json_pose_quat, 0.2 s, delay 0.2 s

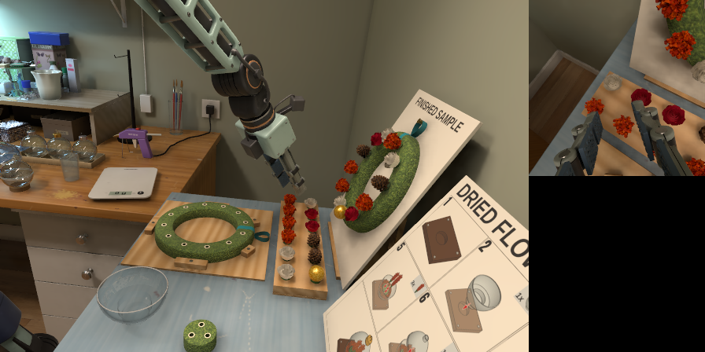R 702 59 90, 51 22 -83, 39 -92 -1, 40. Camera 415 -603 410, 30 87 -40, 95 -29 7
{"arm": {"position": [0.702, 0.059, 0.090], "rotation": [0.061, -0.937, -0.191, -0.285], "gripper": 0.040}}

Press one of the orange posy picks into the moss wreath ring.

{"arm": {"position": [0.704, 0.059, 0.038], "rotation": [0.061, -0.937, -0.191, -0.286]}}
